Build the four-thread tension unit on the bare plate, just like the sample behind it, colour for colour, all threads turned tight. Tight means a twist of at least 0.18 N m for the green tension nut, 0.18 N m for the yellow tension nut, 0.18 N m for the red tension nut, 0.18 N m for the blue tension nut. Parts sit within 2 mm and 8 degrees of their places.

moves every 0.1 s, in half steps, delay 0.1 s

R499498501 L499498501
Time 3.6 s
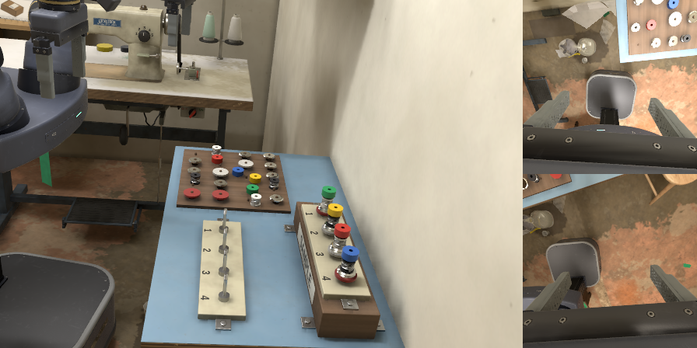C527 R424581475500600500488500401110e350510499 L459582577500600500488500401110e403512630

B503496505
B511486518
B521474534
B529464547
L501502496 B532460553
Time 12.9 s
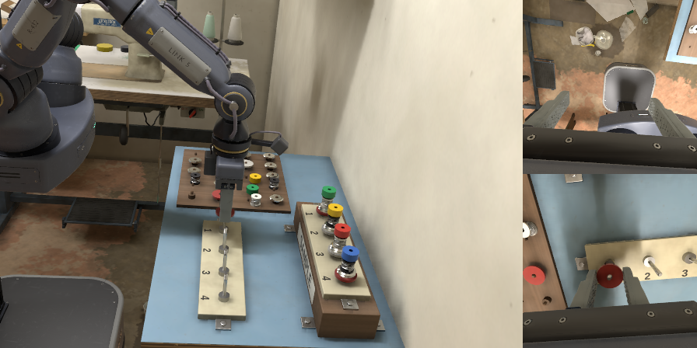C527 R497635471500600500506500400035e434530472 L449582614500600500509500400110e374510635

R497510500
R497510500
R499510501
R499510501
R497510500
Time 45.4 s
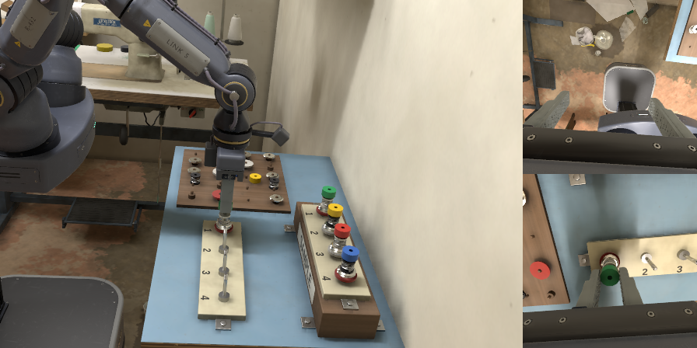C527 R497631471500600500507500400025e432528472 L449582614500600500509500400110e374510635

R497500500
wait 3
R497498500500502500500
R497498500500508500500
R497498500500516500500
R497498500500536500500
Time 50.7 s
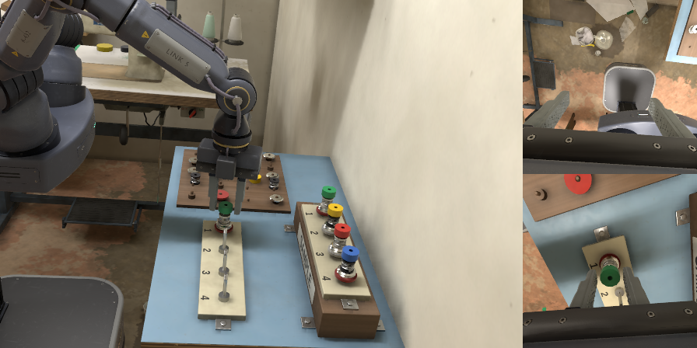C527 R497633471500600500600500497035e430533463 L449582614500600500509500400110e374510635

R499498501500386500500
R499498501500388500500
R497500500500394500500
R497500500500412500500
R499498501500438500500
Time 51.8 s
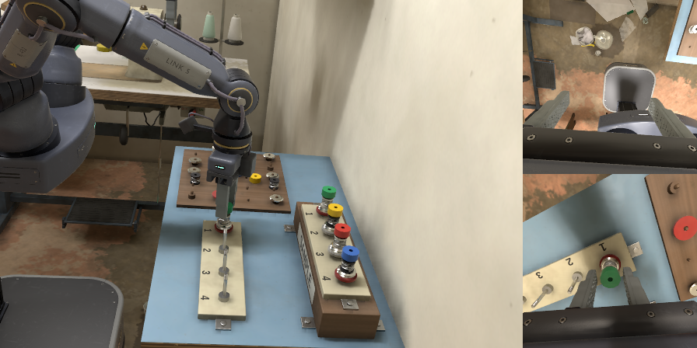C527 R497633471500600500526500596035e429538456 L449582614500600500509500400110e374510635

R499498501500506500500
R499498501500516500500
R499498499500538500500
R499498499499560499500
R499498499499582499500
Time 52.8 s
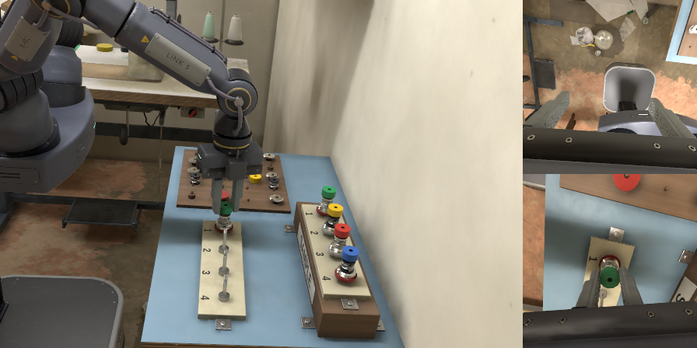C527 R497633471500600500596500528025e430535461 L449582614500600500509500400110e374510635

R499498499499608499500
R499498499500606500500
R497498497500606500500
R496498499499608501500
R496498499499610501500
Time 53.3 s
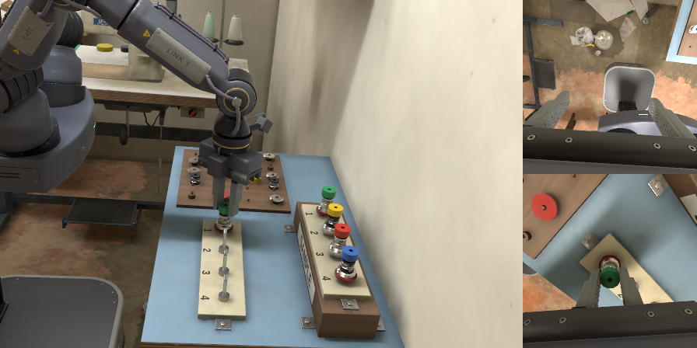C527 R497633471500600500576500435025e431532467 L449582614500600500509500400110e374510635

R496498499500610500500
R496498499500608500500
R496498499499606501500
R497498500500608500500
R497498500500608500500
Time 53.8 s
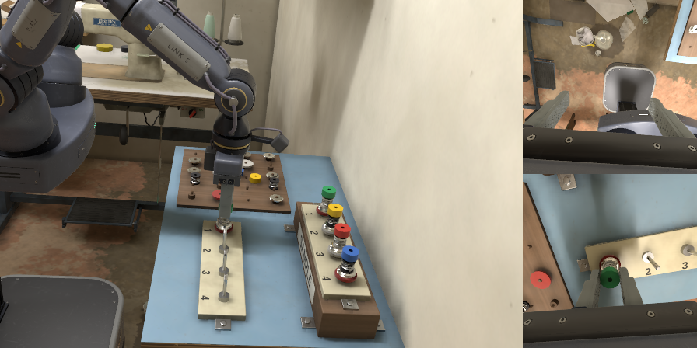C527 R497633471500600500497500400025e433529473 L449582614500600500509500400110e374510635

R497498500500606500500
R497498500500608500500
R497498500500608500500
R497498500500608500500e508498521
R497498500500606500500
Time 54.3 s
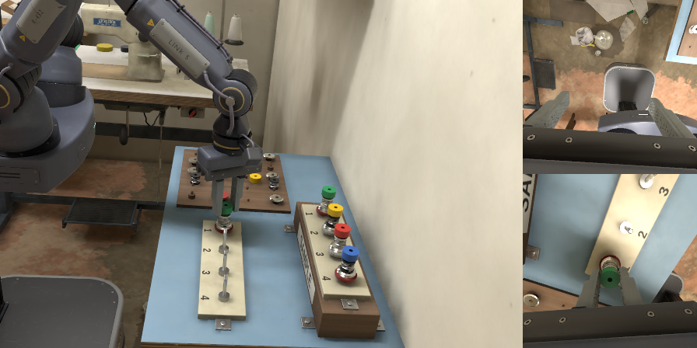C527 R497633471500600500409500458025e435527480 L449582614500600500509500400110e374510635

R497498500500608500500
R497498500500608500500
R497498500500608500500
R497498500500608500500
R497498500500606500500
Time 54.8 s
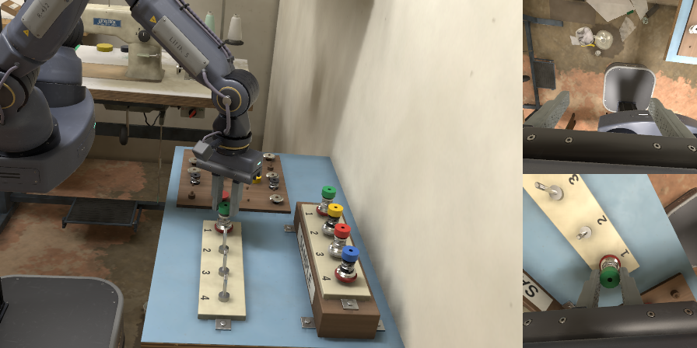C527 R497633471500600500415500553025e437526488 L449582614500600500509500400110e374510635

R499498501500608500500
R499498501500604500500
R500498500500584500500
R499498499500562500500
R499498499500532500500
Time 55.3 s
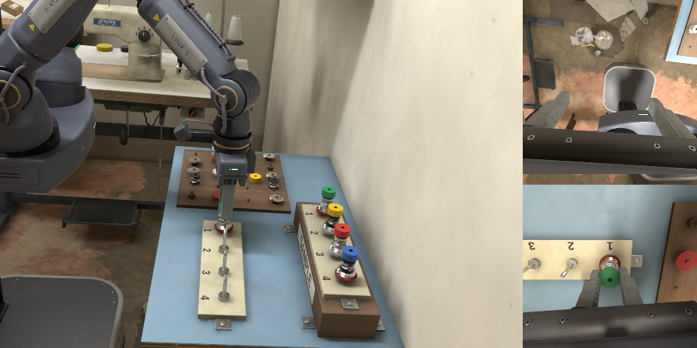C527 R497633471500600500491500600025e440527496 L449582614500600500509500400110e374510635

hold
hold
R499498499500498500510
R499498499500494500500
R499498499500476500500
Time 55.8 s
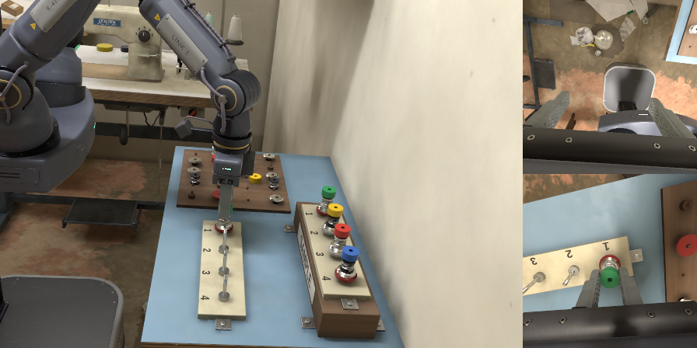C527 R497633471500600500505500600025e441527497 L449582614500600500509500400110e374510635

R499498499500452500500
R499498501500424500500
R499498501500402500500e489498462
R497498500500392500500
R499498499500388500500
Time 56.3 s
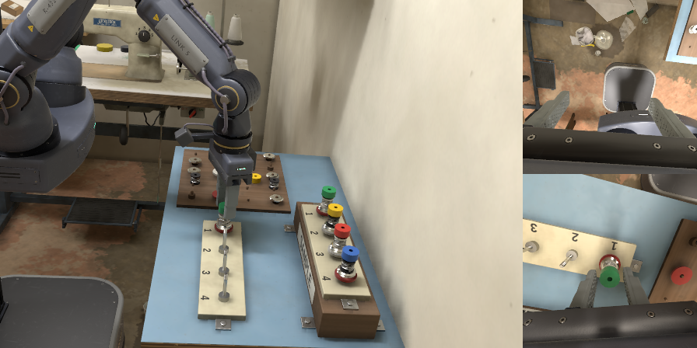C527 R497633471500600500453500589035e439527492 L449582614500600500509500400110e374510635

R497500500500388500500
R499498501500390500500
R496498502501390501500
R497498500501388501500
R499498499500390500500
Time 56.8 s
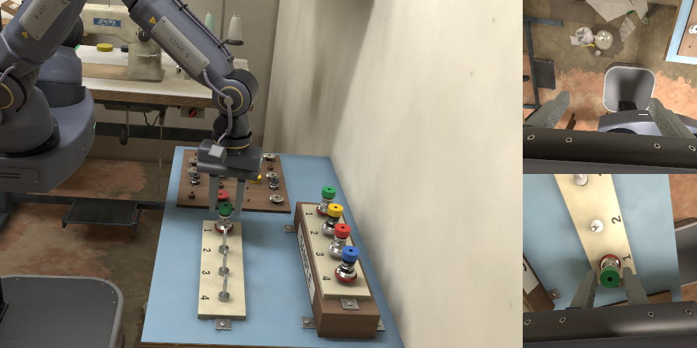C527 R497633471500600500400500504035e436527483 L449582614500600500509500400110e374510635

R499498501500388500500
R499500501500388500500
R499500501500388500500
R497498500500388500500
R497498500500388500500
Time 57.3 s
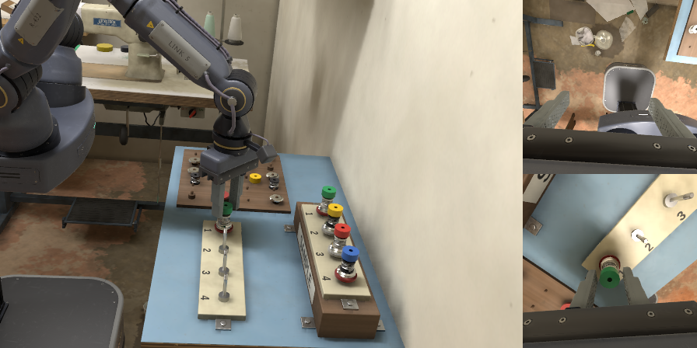C527 R497633471500600500445500417035e434528476 L449582614500600500509500400110e374510635

R497498500500388500500
R499498501500388500500
R499498501500390500500
R497500500500388500500
R497500500500390500500e495514470
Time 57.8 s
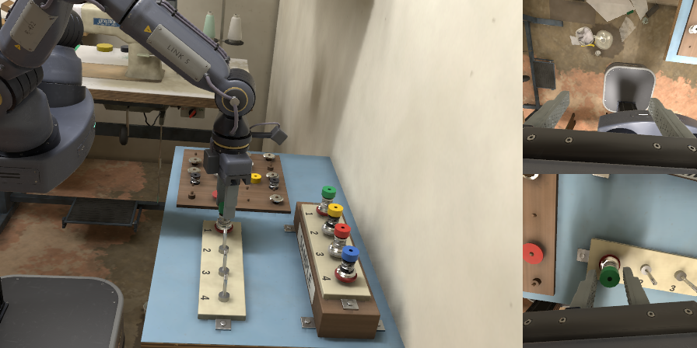C527 R497633471500600500544500410035e432530470 L449582614500600500509500400110e374510635

R497498500500388500500
R499498499500390500500
R499498501500388500500
R499498501500388500500
R499498501500390500500
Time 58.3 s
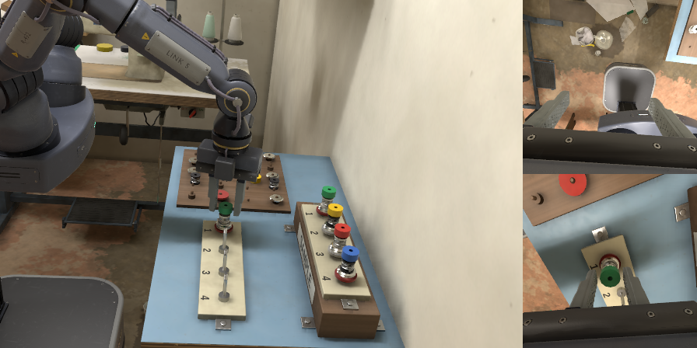C527 R497633471500600500600500492035e430533463 L449582614500600500509500400110e374510635

R497500500500388500500
R497498500500386500500
R499498501500386500500
R499498501500392500500
R500500500500414500500
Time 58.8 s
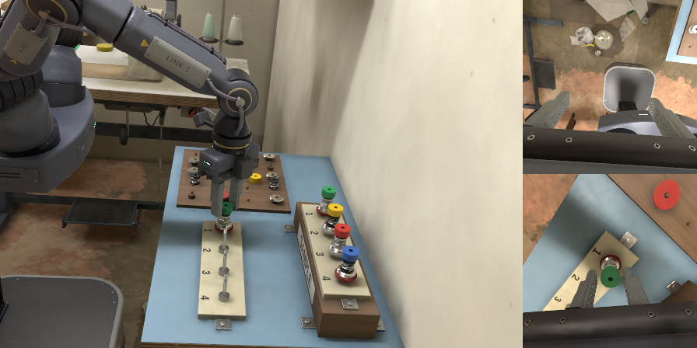C527 R497633471500600500566500575035e429537458 L449582614500600500509500400110e374510635

R497498500500438500500
R497498500501466499500
hold
hold
hold
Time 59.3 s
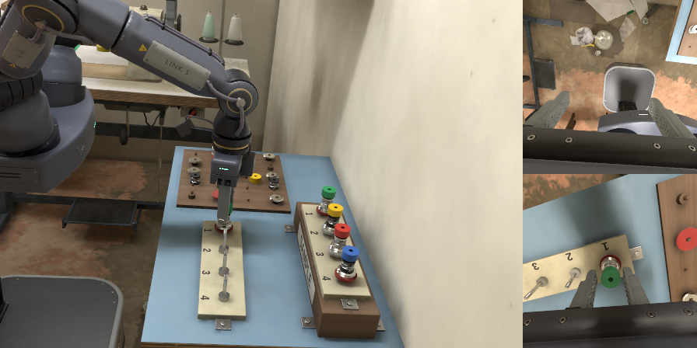C527 R497633471500600500513500599035e429539455 L449582614500600500509500400110e374510635

R499498501500500500484
R499498501500502500500
R499498501500508500500
R497498500500516500500
R497498500500536500500e501500501
R497498500499560501500
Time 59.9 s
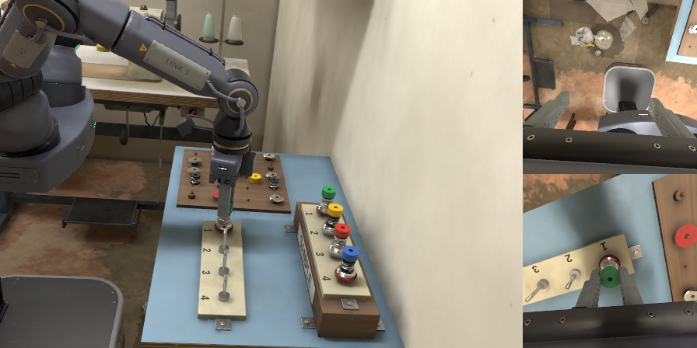C527 R497633471500600501517499599025e429539455 L449582614500600500509500400110e374510635

R497498500500584500500
R497498500499602499490
R497498500500608500500
R497498500500612500500
R497498500500610500500
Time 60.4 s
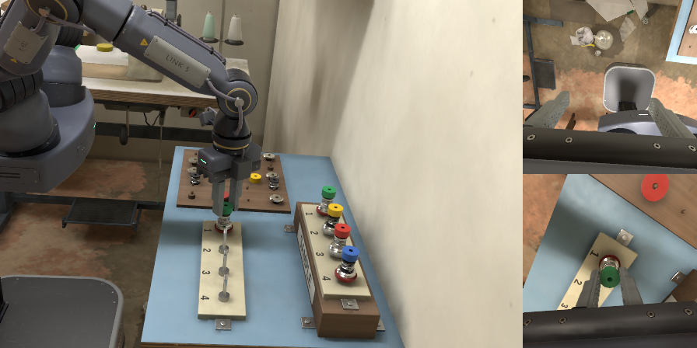C527 R497633471500600500577500564025e430536459 L449582614500600500509500400110e374510635

R497498500500610500500
R497498500500610500500
R497498500500612500500
R497498500500612500500
R497498500500610500500
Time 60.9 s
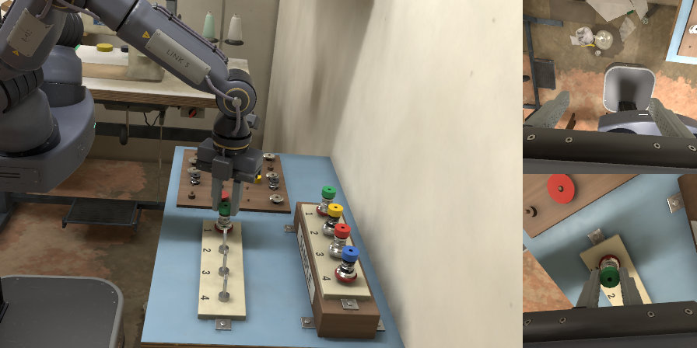C527 R497633471500600500595500468025e431532465 L449582614500600500509500400110e374510635

R497498500500612500500e506494517
R497498500500610500500
R497498500500610500500
R497498500500612500500
R497498500500610500500
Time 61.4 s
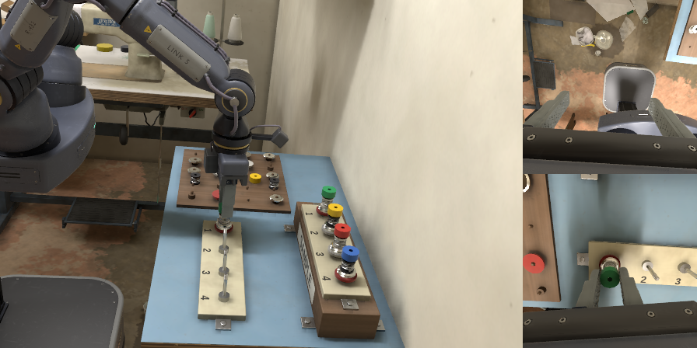C527 R497633471500600500522500402025e432530471 L449582614500600500509500400110e374510635

R497498500500612500500
R497498500500610500500
R497498500500612500500
R497498500500610500500
R497498500500610500500
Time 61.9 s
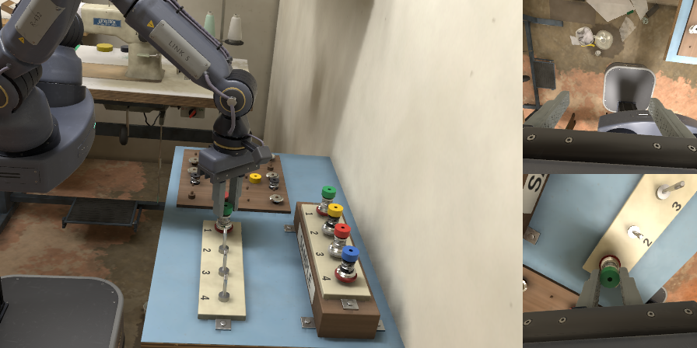C527 R497633471500600500428500431025e435528478 L449582614500600500509500400110e374510635

R497498500500610500500
R497498500500610500500
R497498500500610500500
R497498500500610500500
R497498500500610500500e509500525
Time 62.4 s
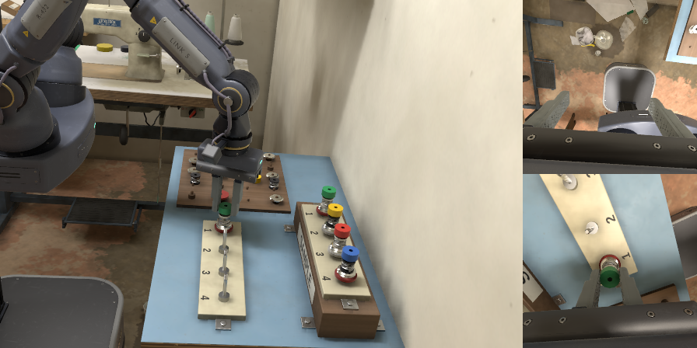C527 R497633471500600500407500536025e437527486 L449582614500600500509500400110e374510635

R497498500500610500500
R497498500500610500500
R497498500500608500500
R497498500500588500500
R497498500500562500500
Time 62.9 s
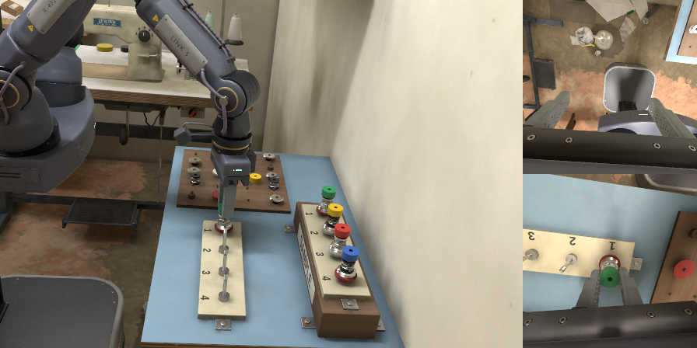C527 R497633471500600500472500596025e440527494 L449582614500600500509500400110e374510635

R497498500500534500500
hold
hold
R497498500500498500511
R497498500500494500500
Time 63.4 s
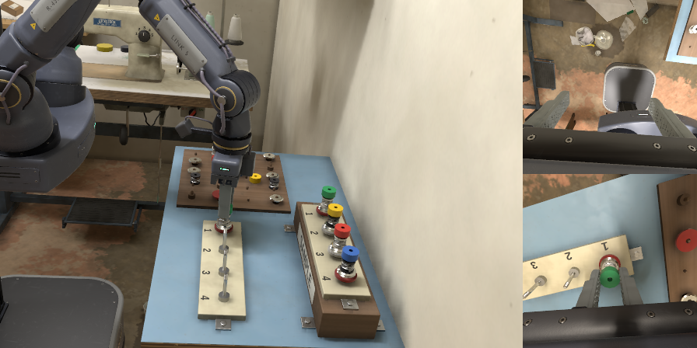C527 R497633471500600500511500599025e441527497 L449582614500600500509500400110e374510635

R497498500500476500500
R499498499500452500500
R500498500500426500500
R500500500500406500500
R499498501500398500500
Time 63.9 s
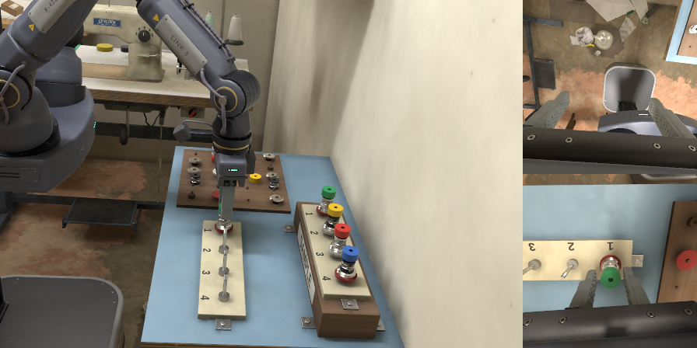C527 R497633471500600500485500599036e440527494 L449582614500600500509500400110e374510635

R497498500500394500500
R497498500500394500500
R497498500500394500500
R499498501500394500500
R497500500500394500500
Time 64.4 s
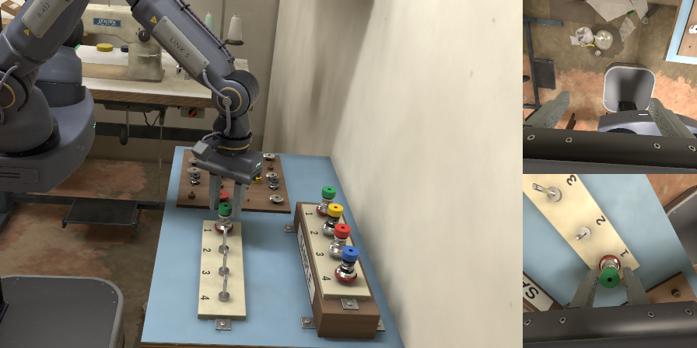C527 R497633471500600500407500537036e437527486 L449582614500600500509500400110e374510635

R499498499500394500500e490506463
R499498499500394500500
R499498501501396499500
R499500501500396500500
R497498500500396500500
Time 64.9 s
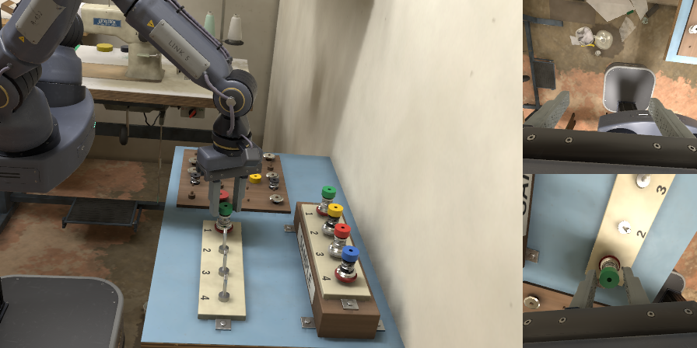C527 R497633471500600500418500443036e434528478 L449582614500600500509500400110e374510635

R497498500500394500500
R497498500500396500500
R499498501500396500500
R499498501500394500500
R497500500500394500500
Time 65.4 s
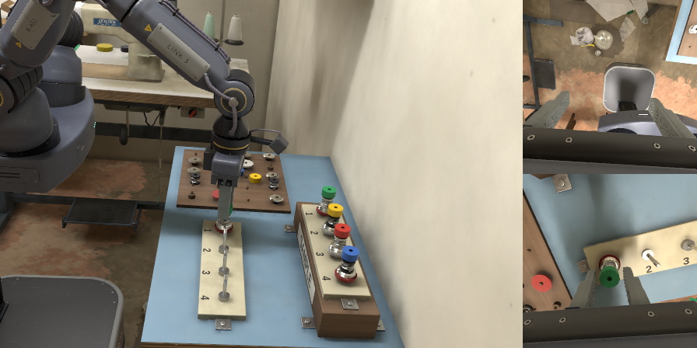C527 R497633471500600500501500400036e433529472 L449582614500600500509500400110e374510635

R497500500500396500500
R499498501500394500500
R499498501500396500500
R499498499500396500500
R499498499500394500500
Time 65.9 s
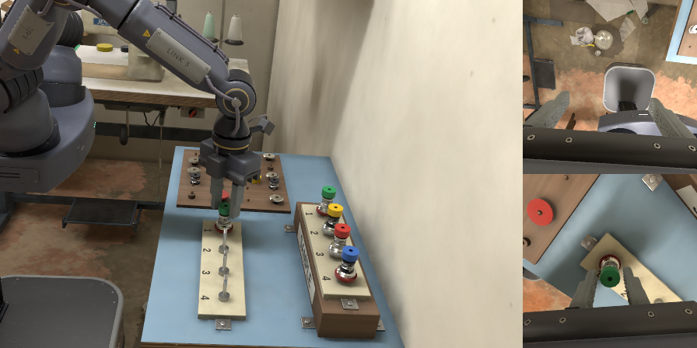C527 R497633471500600500583500444036e431532466 L449582614500600500509500400110e374510635

R499498501500394500500
R499500501500394500500
R497500500500394500500
R497498500500396500500e494516475
R499498501501394499500
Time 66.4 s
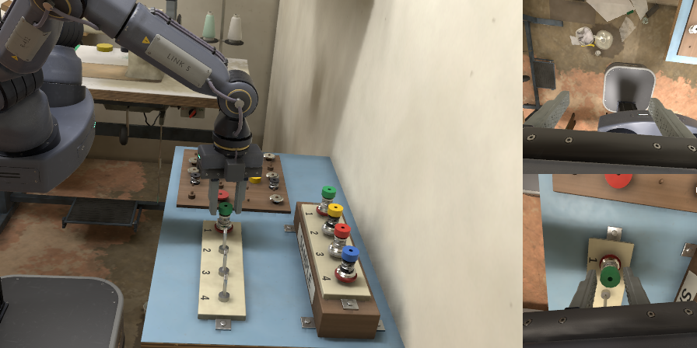C527 R497634471499600500593501538036e430535461 L449582614500600500509500400110e374510635

R499498501501396499500
R499498501500396500500
R499498501499414499500
R497498500500438500500
R497498500500468500500
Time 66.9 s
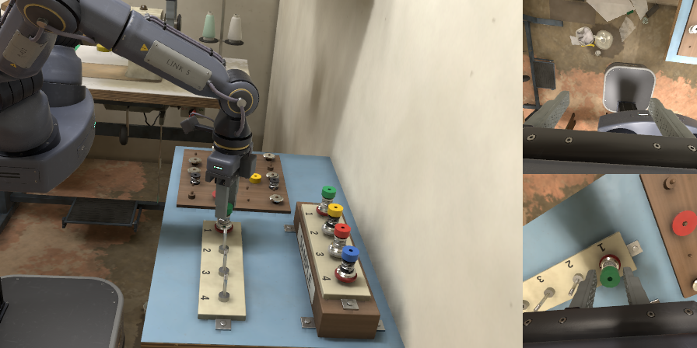C527 R497633471500600500532500595036e429539455 L449582614500600500509500400110e374510635

hold
hold
R499498501500502500484
hold
R499500501500506500500
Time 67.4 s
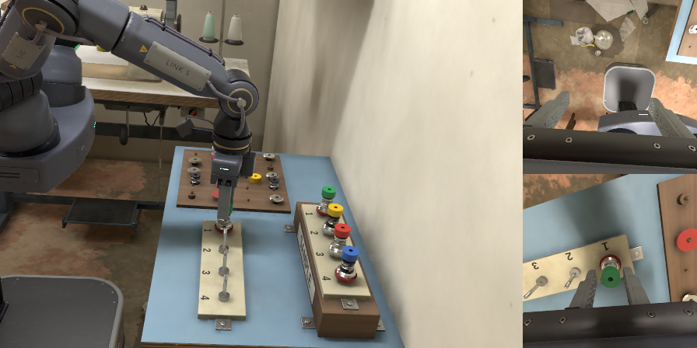C527 R497633471500600500512500599036e429539455 L449582614500600500509500400110e374510635

R497500500500516500500
R497498500500538500500
R497498500500560500500
R497498500500586500500
R497498500500600500500
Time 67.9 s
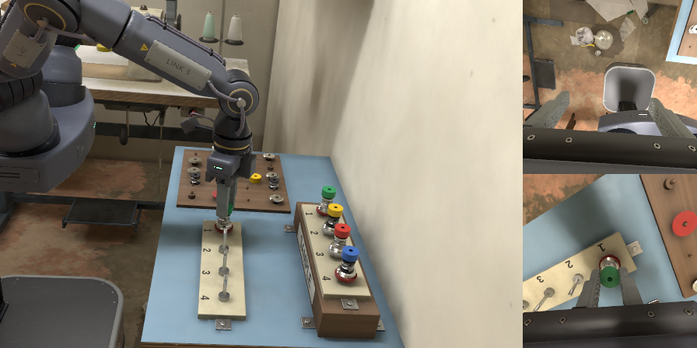C527 R497633471500600500538500592025e429538456 L449582614500600500509500400110e374510635

R497498500500610500490
R497498500500610500500
R497498500500612500500e503490517
R497498500500612500500
R497498500500610500500
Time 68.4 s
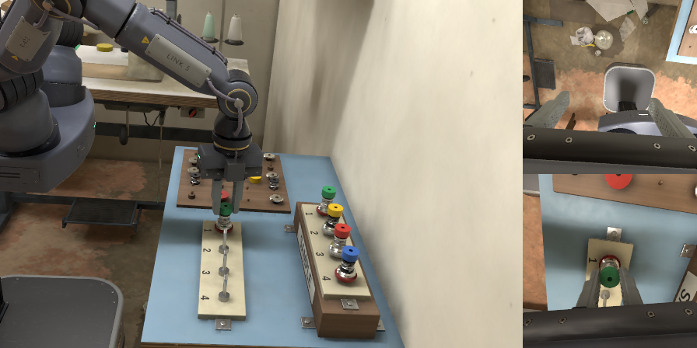C527 R497634471500600500598500519025e430535461 L449582614500600500509500400110e374510635

R497498500500612500500
R497498500500612500500
R497498500499612501500
R497498500499612501500
R497498500500612500500
